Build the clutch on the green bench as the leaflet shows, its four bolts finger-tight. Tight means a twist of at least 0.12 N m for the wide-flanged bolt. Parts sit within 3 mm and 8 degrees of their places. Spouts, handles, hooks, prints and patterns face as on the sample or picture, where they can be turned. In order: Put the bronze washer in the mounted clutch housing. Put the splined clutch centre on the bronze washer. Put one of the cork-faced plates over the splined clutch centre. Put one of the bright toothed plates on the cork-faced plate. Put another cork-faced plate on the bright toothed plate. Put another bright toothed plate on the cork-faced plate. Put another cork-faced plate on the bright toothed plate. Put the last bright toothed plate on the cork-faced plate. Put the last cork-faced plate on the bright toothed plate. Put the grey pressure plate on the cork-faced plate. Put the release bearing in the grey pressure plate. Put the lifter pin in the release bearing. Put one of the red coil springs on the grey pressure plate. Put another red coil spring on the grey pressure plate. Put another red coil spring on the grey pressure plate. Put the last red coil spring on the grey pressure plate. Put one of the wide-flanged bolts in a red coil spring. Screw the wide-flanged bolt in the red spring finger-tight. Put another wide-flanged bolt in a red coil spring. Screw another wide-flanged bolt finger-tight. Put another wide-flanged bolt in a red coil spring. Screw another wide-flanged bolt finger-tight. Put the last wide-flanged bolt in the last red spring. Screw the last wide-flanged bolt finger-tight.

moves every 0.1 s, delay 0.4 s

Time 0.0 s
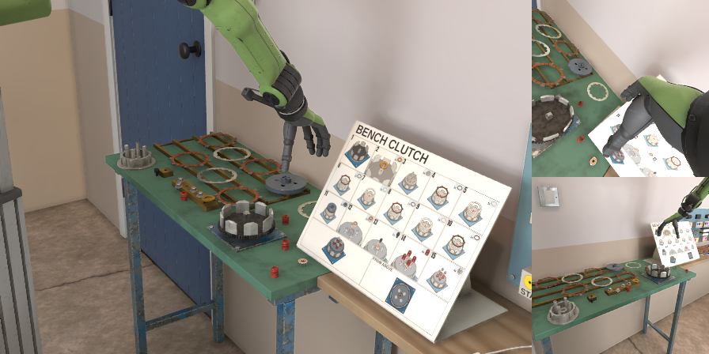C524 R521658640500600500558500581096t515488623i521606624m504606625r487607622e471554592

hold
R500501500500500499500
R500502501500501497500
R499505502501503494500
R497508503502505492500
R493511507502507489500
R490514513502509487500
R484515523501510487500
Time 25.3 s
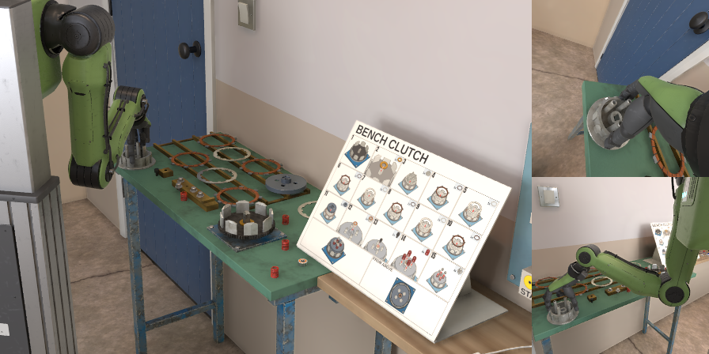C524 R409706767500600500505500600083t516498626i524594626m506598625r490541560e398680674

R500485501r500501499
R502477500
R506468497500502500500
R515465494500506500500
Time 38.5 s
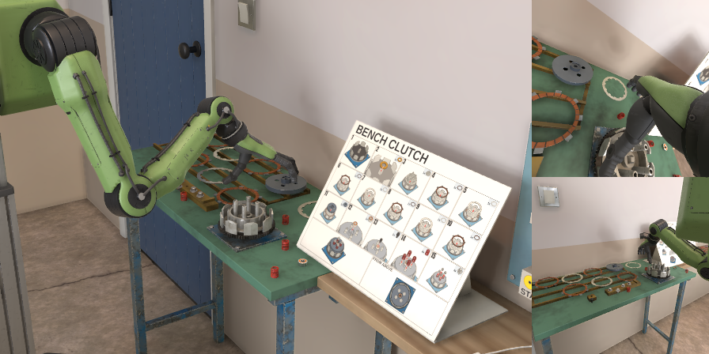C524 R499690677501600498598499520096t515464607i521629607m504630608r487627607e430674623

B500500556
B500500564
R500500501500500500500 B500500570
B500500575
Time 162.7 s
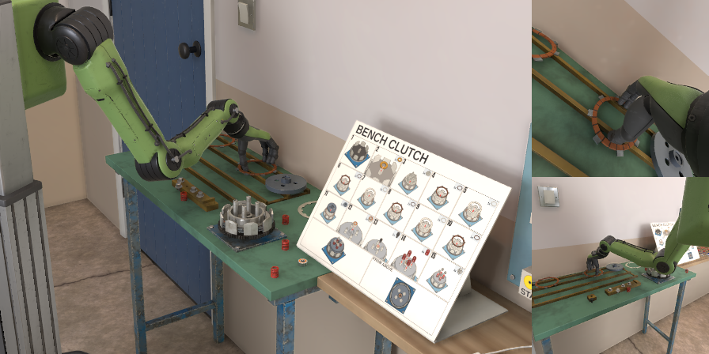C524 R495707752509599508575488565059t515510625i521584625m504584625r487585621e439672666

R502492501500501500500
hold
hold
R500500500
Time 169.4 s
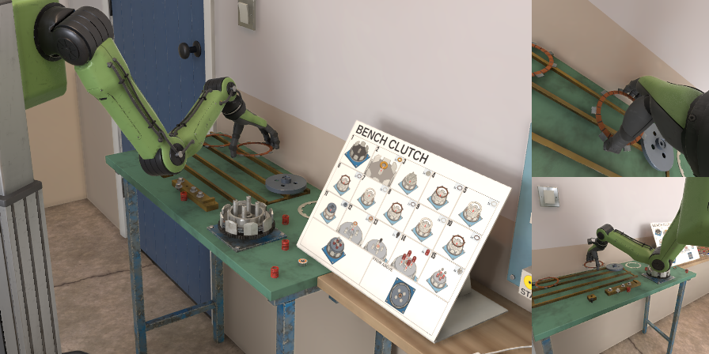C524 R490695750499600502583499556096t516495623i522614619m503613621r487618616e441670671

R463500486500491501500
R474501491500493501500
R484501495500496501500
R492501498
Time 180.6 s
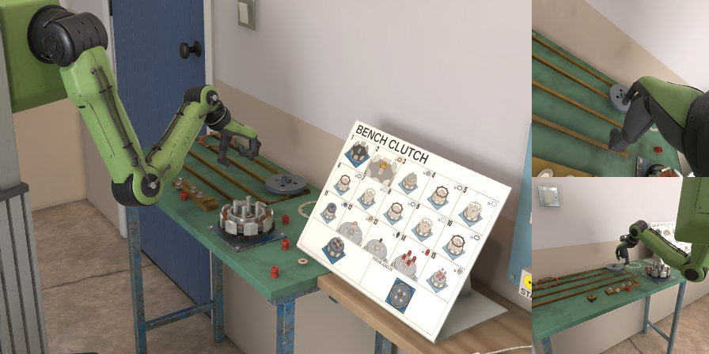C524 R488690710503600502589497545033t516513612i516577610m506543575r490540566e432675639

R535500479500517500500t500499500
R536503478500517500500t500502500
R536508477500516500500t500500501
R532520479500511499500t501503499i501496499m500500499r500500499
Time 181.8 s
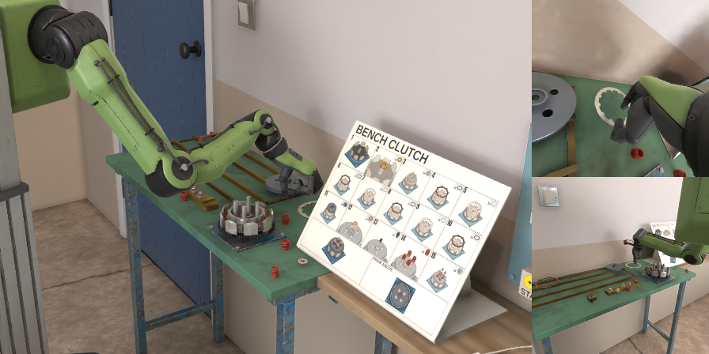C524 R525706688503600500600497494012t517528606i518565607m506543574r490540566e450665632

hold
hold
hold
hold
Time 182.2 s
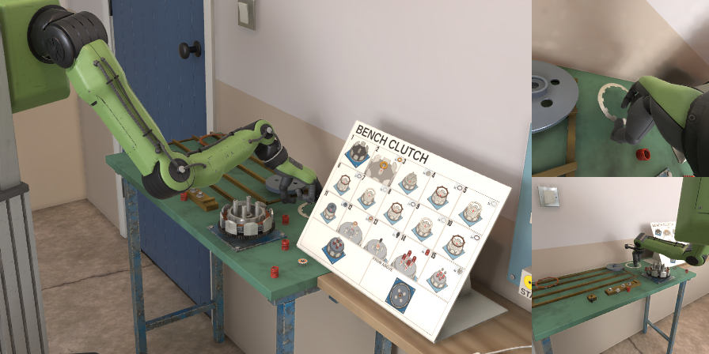C524 R525710687504600500600496498013t517527606i518567607m506543575r490540566e449666631

R500499501
hold
R500500501
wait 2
R499503500500502502500
R499507500500503503500
R499509500500503503500
R499509500
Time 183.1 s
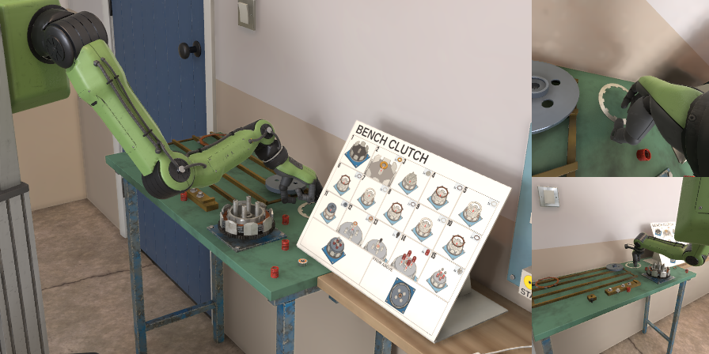C524 R525710688504600500600496498013t517527606i518567607m506543575r490540566e449666632

R499507500500500501500
R500506500500499500500
hold
R500501500
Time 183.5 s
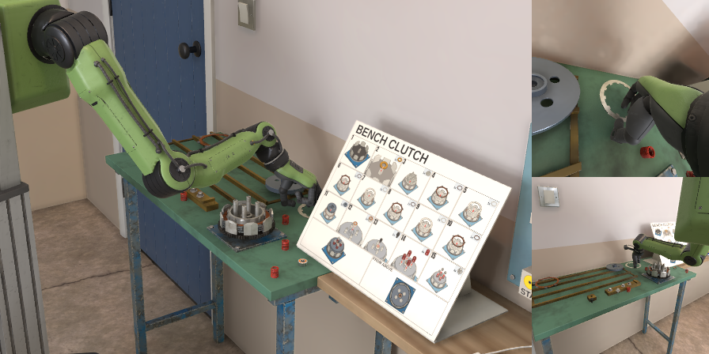C524 R524713687500600500600500494013t517527606i518567607m506543575r490540566e449666633

hold
hold
hold
R500500500
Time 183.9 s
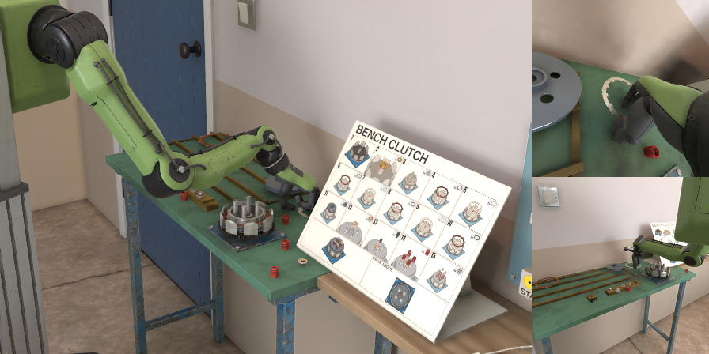C524 R524715687500600500600500495013t517527606i518567607m506543575r490540566e449666634

R500501500
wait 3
R500501500
R500502500
hold
Ri499500501
hold
hold
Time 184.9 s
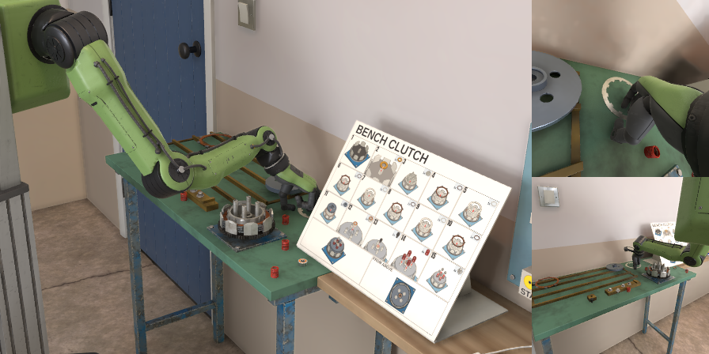C524 R524715687500600500600500495013t517527606i518567607m506543575r490540566e449666634

R499501500500497499500
R499502500499495498500
R499502500499496498500
R499501500500498499500
hold
Ri500500501
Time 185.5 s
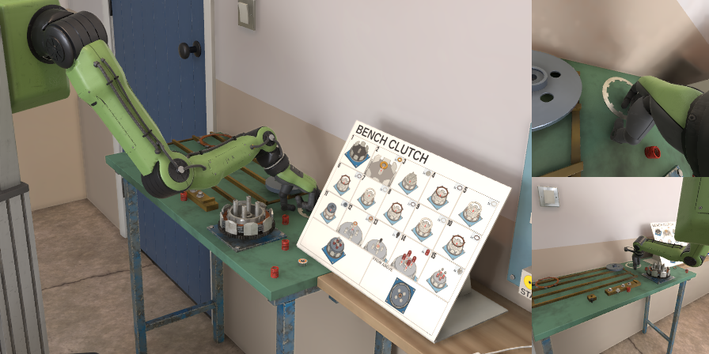C524 R524715688501600500600499497013t517527606i517567607m506543575r490540566e448666633

Rt500504501i500496501
R500502499i500495500
R500502499t500504500i501495500
Ri501495500
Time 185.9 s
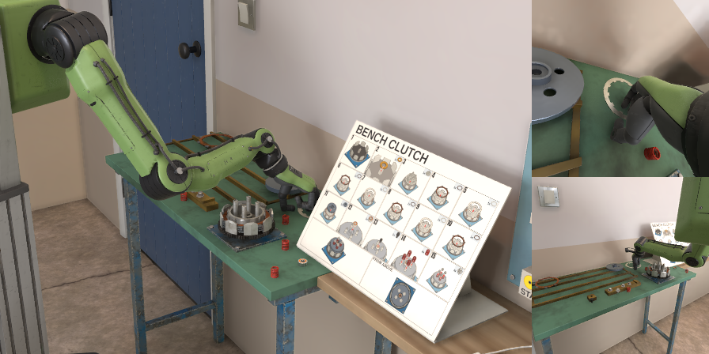C524 R524715688503600500600497501013t517527606i517567608m506543575r490540566e448667632

Rt500502500i501495500
Rt500502500i500495500
Rt500503500i500495500
Rt500503500i500495500
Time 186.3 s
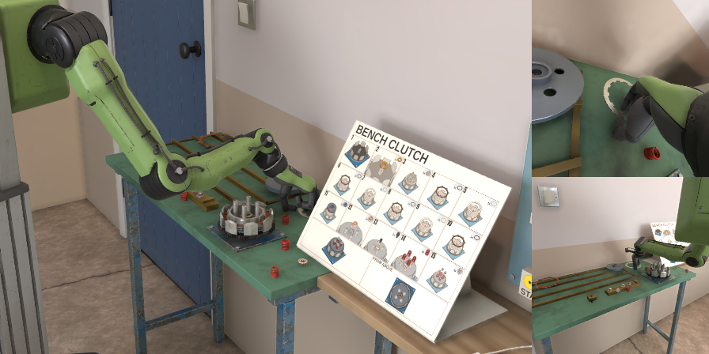C524 R524715687503600500600497501007t517531606i518562608m506543575r490540566e448667632

Rt500503500i500496500
Rt500500499i500499499m500500499r500500499
Rt501503498i501497498m500500497r500500497
hold
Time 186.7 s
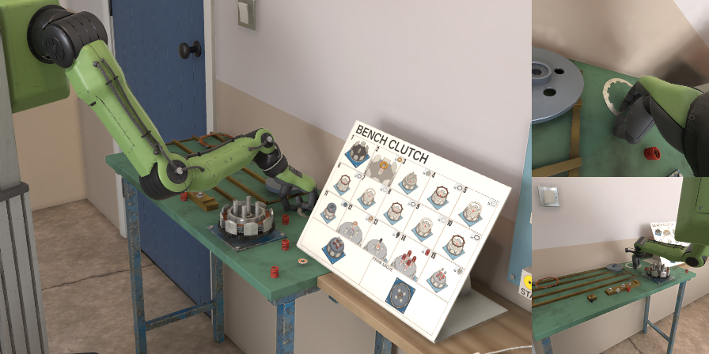C524 R524715687503600500600497501001t517534606i518557608m506543575r490540566e448667632

Ri501496499m500500497r500500497
Rm500500497r500500497
R500502500m500500497r500500497
Ri500496498m500500497r500500497
hold
Rm500500497r500501498
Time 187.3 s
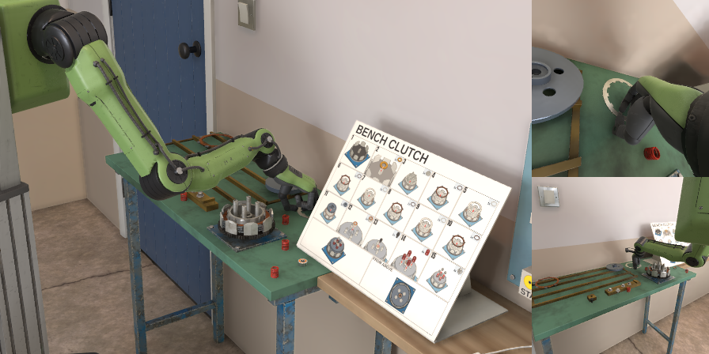C524 R524715687503600500600497501001t518534606i519557608m506544571r490540563e448666632

hold
hold
Rm500501498r500501499
hold
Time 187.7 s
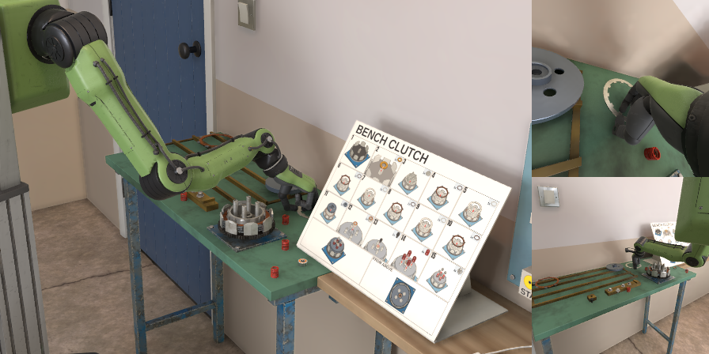C524 R524715688503600500600497501001t518534606i519557608m506544568r490540559e448667632

hold
R500500499
R500497499500501501500
R500495499500502500500
R501493500
hold
R500498501
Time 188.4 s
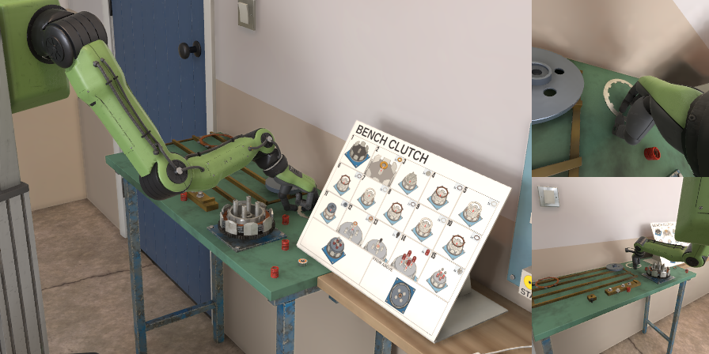C524 R524715687503600500600497501002t518534606i519557608m506545564r490542558e448667632

hold
hold
Rt499504498i501494497
Rt500507497i502491495
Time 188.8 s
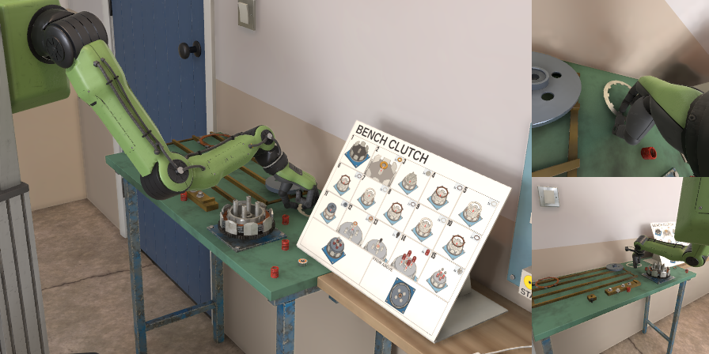C524 R524713687503600500600497499002t518534606i518557608m506545564r490542558e448666632

Rt500509496i502490494r500501499
Rt500511495i502489493m500500499
Rt501511495r500501499
Rr500500499
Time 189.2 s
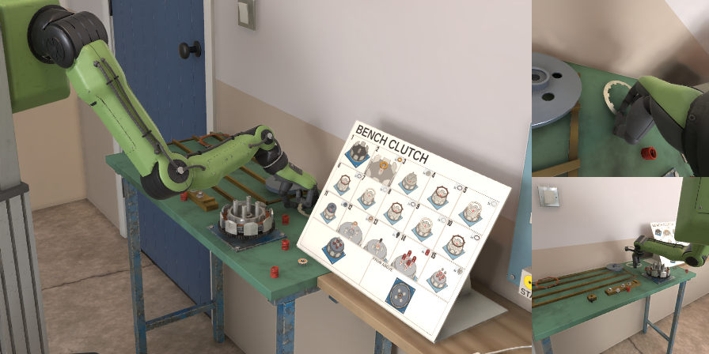C524 R524713687503600500600497499002t518534606i518557608m506545564r490542558e448666632

R500499500
R500498500500501500500
R500496500
R500495500500501500500
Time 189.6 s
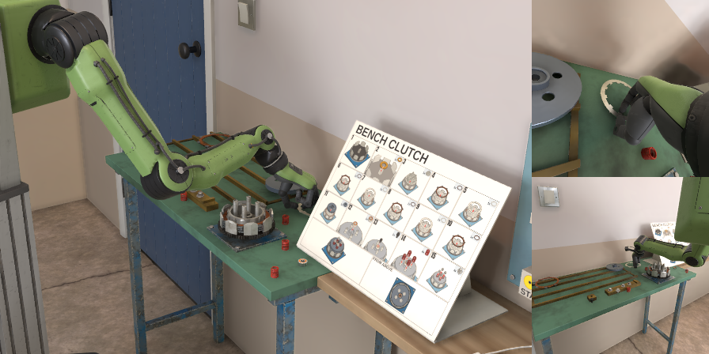C524 R524713687503600500600497499001t516534606i518556608m506545563r490543557e448666632

R500495500
R500496500500501500500
R500496500
hold
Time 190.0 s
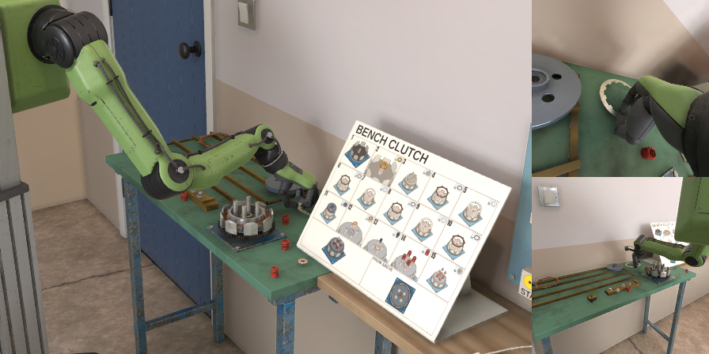C524 R524713687502600500600498498001t516534606i519556608m506545563r490543556e449666632

hold
hold
R500497499500501500500
R499493500
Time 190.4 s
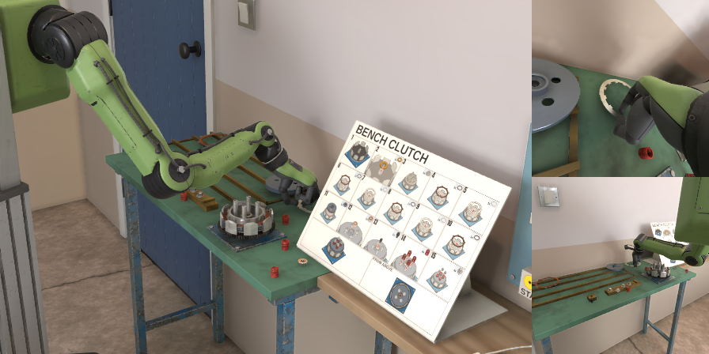C524 R524711687502600500600498497001t516534606i519556608m506545563r490543556e449666632

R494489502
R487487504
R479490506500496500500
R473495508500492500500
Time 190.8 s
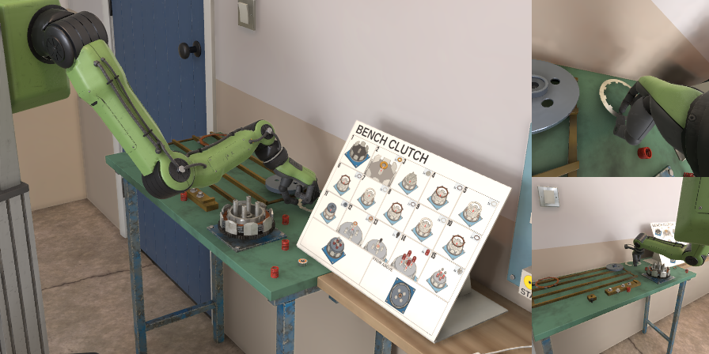C524 R525710687502600500600498496001t516534606i519556608m506545563r490543556e449666632

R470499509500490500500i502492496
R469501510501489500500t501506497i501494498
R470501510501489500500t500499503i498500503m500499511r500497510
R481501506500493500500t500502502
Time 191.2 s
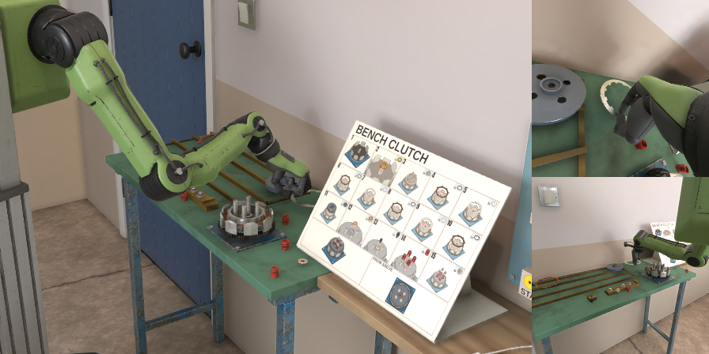C524 R518706689503600500600497500000t517540604i520551605m506545563r490543556e448666631

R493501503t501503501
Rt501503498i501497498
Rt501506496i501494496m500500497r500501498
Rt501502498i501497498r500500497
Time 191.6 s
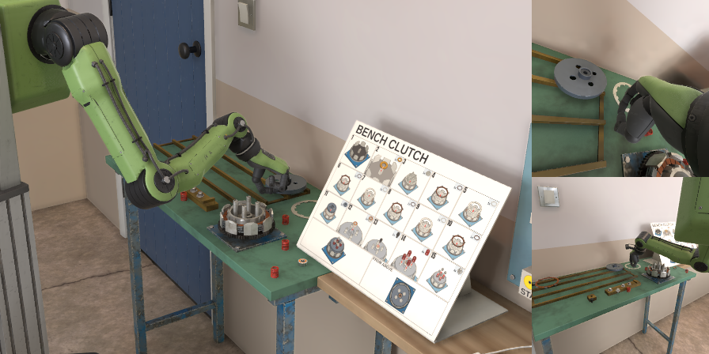C524 R506705693503600501599497515000t517539606i520551607m506543569r490540561e441669627

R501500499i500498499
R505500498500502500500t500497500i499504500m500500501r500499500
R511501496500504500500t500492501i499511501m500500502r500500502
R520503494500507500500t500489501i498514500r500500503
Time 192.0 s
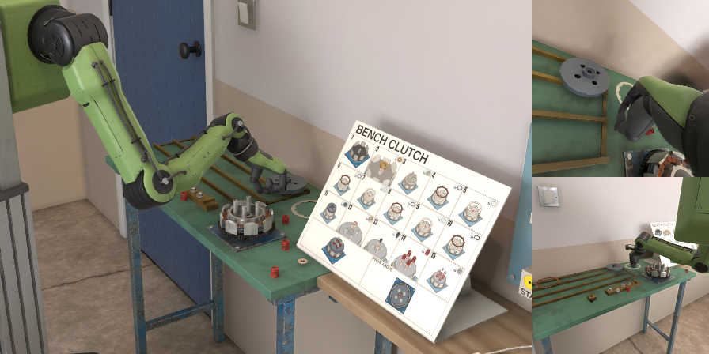C524 R505706693503600501599497515000t517540606i519551607m507543572r490540564e440670627

R526505492500508500500t500491501m500500502
R528509491499508500500t500495500
R525512492499506500500t500499499
R515511495
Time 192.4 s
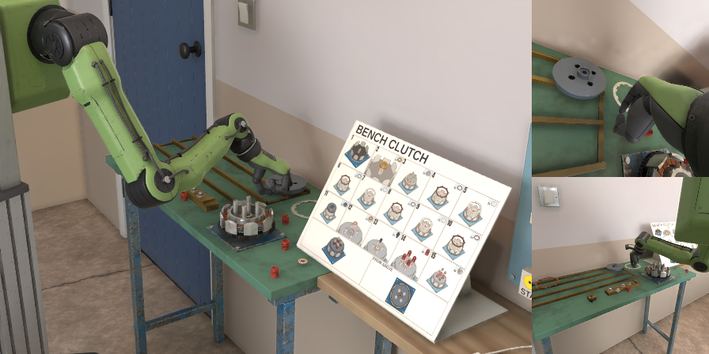C524 R509706692503600501599497511001t517535607i518558608m507543572r490540564e441669627

R506509497500500500500
hold
hold
hold
